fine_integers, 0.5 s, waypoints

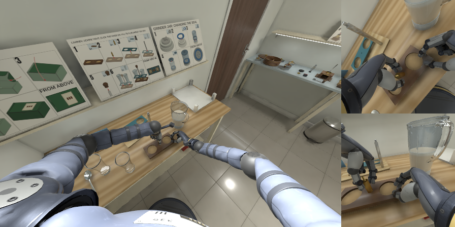R 543 86 34, -7 73 -68, 93 30 23, 14, tips 17 33 124, 23 61 126, 7 61 125, -10 40 66, -21 39 60. L 493 171 58, -29 -17 -94, -82 -45 34, 27, tips 15 -26 125, 24 -67 126, 6 -68 126, -10 -40 66, -22 -39 60. Base. Head 11 48. Camera 124 15 778, 66 13 -74, 20 -98 0
54346,8617,3370,-13722,-20823,-8530,1361,1681,3259,12441,2339,6120,12553,662,6120,12547,-968,3993,6590,-2136,3892,5957,49327,17056,5840,24355,-14387,-2385,2738,1521,-2558,12458,2376,-6750,12594,637,-6842,12571,-984,-3991,6634,-2154,-3866,5998,0,0,0,1997,8337

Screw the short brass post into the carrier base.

53984,8475,1954,-13817,-20907,-8273,2158,431,2349,12501,2339,6140,12559,549,5864,12527,-975,4008,6591,-2103,3904,5953,49423,17121,5665,27320,-6058,-1046,2766,1553,-2480,12470,2373,-6745,12595,636,-6848,12568,-987,-3982,6632,-2132,-3862,5997,-15,2,1,1996,8337
